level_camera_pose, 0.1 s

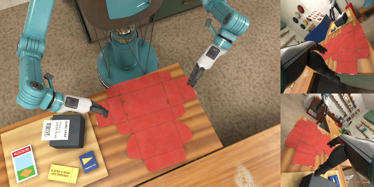R -188 797 241, 18 98 -2, 98 -18 -12, 96, tips 15 -12 123, 21 106 124, 4 106 125. L 221 797 397, -11 98 -14, 59 17 79, 96, tips 15 12 123, 21 -106 124, 4 -106 125. Base. Camera 930, -1 93 37, 100 1 0
R453699310518598498598482488096t500500500i500500500m500500500 L555699349489598486559517579096t500500500i500500500m500500500 B500500500

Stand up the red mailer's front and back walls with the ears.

L555699350489598486559518579096 B525519488
